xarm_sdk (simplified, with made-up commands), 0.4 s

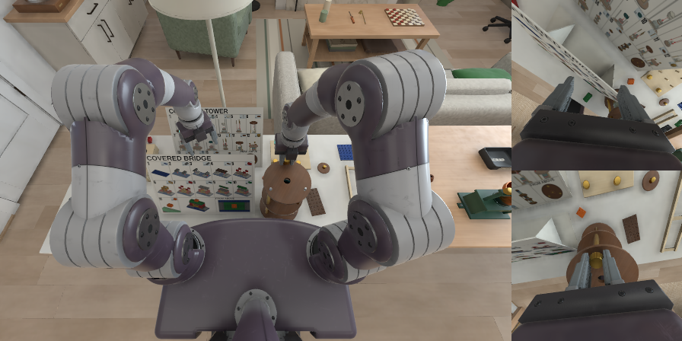R 367 -106 1018, 1 -1 -100, 0 -100 1, 24. L 417 184 1036, -1 0 -100, 53 -85 0, 80. Base. Head 0 62. Camera 7 0 1626, 47 0 -88, 0 -100 0
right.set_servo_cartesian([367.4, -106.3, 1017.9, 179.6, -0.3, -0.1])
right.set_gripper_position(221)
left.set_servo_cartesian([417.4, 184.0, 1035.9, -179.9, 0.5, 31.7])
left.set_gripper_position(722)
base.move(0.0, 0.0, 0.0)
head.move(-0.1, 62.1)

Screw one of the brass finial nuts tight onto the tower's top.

right.set_servo_cartesian([366.4, -106.4, 1010.9, 179.6, -0.4, -0.1])
right.set_gripper_position(150)
left.set_servo_cartesian([417.2, 183.8, 1036.0, -179.9, 0.5, 31.7])
base.move(0.0, -0.2, 0.0)
